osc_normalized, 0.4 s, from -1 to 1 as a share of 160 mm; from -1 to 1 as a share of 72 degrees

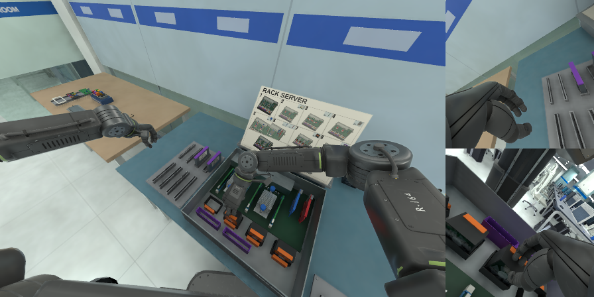R 360 -21 80, 0 0 -100, -86 50 0, 17, tips 12 24 104, 20 54 105, 5 54 105, -8 34 55, -18 33 50. L 545 331 216, 0 0 -100, -100 0 0, 18, tips 13 -24 104, 20 -54 105, 6 -55 105, -8 -34 56, -18 -33 50. Base. Camera 134 8 636, 69 6 -72, 8 -100 0

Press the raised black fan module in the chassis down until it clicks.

[-0.006, -0.024, -0.054, 0.000, -0.002, -0.001, 0.56, 0.000, 0.000, 0.000, 0.000, 0.000, 0.000, 0.000, 0.000, 0.000, 0.000, 0.000, 0.000, 0.000, 0.000, 0.000, -0.002, 0.001, 0.001, 0.000, 0.000, 0.000, 0.56, 0.000, 0.000, 0.000, 0.000, 0.000, 0.000, 0.000, 0.000, 0.000, 0.000, 0.000, 0.000, 0.000, 0.000, 0.000, 0.000, 0.000, 0.000]
